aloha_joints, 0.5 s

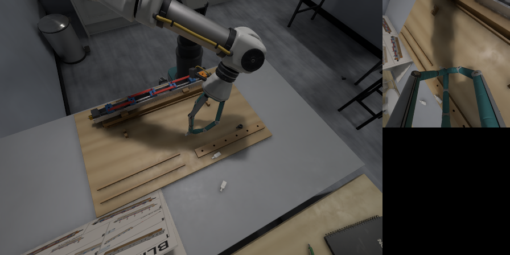R joints 117 35 -122 97 -100 90 134, 586 -271 55, 14 -51 -85, -21 83 -52, 1, tips 0 -4 198, 8 3 198, -8 4 198. Torso joints 248. Base. Camera 851 -419 607, -43 23 -87, 43 90 3
[2.048, 0.620, -2.122, 1.690, -1.741, 1.576, 2.344, 0.01, 0.000, -0.004, 0.198, 0.008, 0.003, 0.198, -0.008, 0.004, 0.198, 0.248, 0.000, 0.000, 0.000]

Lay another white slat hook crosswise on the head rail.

[2.066, 1.212, -1.974, 1.864, -1.367, 1.324, 2.025, 0.00, 0.000, -0.002, 0.198, 0.004, 0.002, 0.197, -0.004, 0.002, 0.197, 0.249, 0.000, 0.000, 0.000]
